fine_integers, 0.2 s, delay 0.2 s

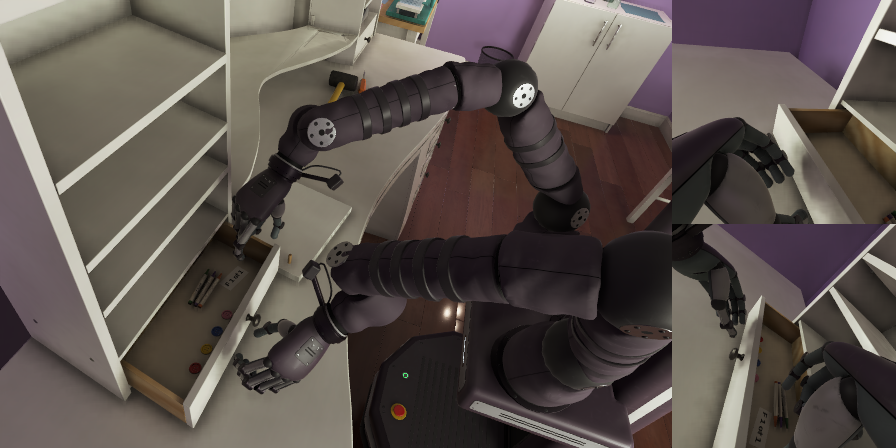R 650 142 128, 8 3 -100, 36 93 6, 48, tips 17 -2 138, 15 88 139, 7 35 80, -9 32 70, -22 32 63. L 582 319 70, 67 -19 -71, -13 -98 14, 38, tips 15 -15 139, 21 -68 141, 4 -68 141, -12 -70 136, -27 -72 121. Camera 432 687 765, 10 -72 -69, -95 -28 16
64986,14228,12766,5587,30148,752,4814,1692,-169,13777,1486,8768,13920,657,3521,7997,-900,3233,6994,-2220,3186,6283,58214,31896,6990,27522,-1019,10911,3813,1530,-1510,13927,2065,-6808,14086,377,-6838,14067,-1223,-6966,13634,-2724,-7209,12078

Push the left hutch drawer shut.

60296,7157,14134,8804,28711,2454,5308,1625,-523,13954,1526,8918,14032,655,3542,8023,-903,3257,7053,-2225,3203,6261,63519,31378,6875,27536,-1027,10912,3859,1536,-1473,13929,2063,-6808,14088,373,-6907,14065,-1217,-6997,13628,-2721,-7216,12080
